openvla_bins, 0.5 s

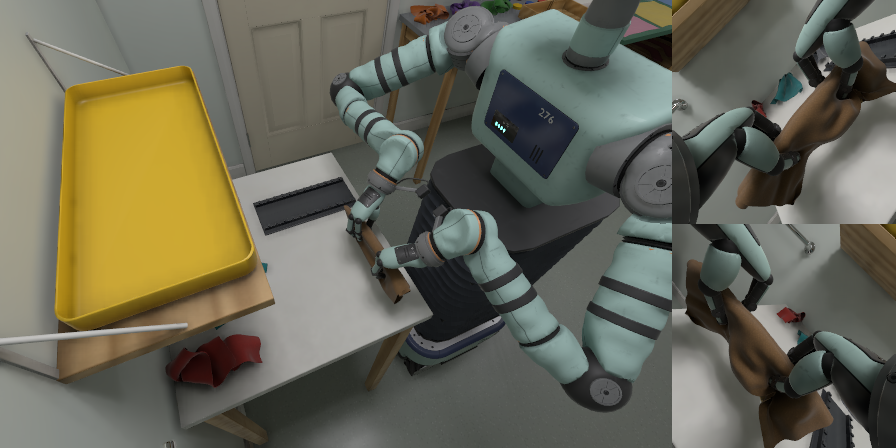R 55 25 757, -7 72 69, -77 40 -49, 0, tips 14 30 104, 17 44 106, 4 39 104. L 98 99 703, -18 52 83, 97 -4 23, 0, tips 15 -29 103, 18 -42 105, 4 -40 104. Base. Camera 709, 3 -59 -80

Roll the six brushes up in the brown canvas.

128 128 128 128 128 128 1 128 128 128 128 128 128 128 128 128 128 128 128 128 128 128 0 128 128 128 128 128 128 128 128 128 115 128 128
